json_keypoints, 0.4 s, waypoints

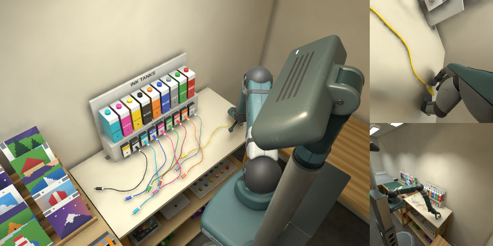R 436 -486 4, -15 -44 -88, 94 -33 0, 14, tips 17 27 107, 17 68 108, 6 44 74. Base. Camera -110 531 1197, 46 -50 -74, -73 -68 1
{"arm": {"points": [454.9, -433.2, 110.2, 420.5, -480.7, 4.2, 452.4, -491.9, 4.2], "thumb": [17.3, 26.8, 106.8], "index": [17.2, 67.5, 107.6], "middle": [6.1, 43.7, 74.3]}, "base": [0.0, 0.0, 0.000]}

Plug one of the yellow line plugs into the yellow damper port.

{"arm": {"points": [456.2, -433.8, 101.3, 421.3, -480.7, -4.8, 453.3, -492.1, -4.9], "thumb": [17.3, 26.9, 106.8], "index": [17.0, 67.2, 107.5], "middle": [5.8, 43.0, 74.2]}, "base": [0.2, 0.0, 0.000]}
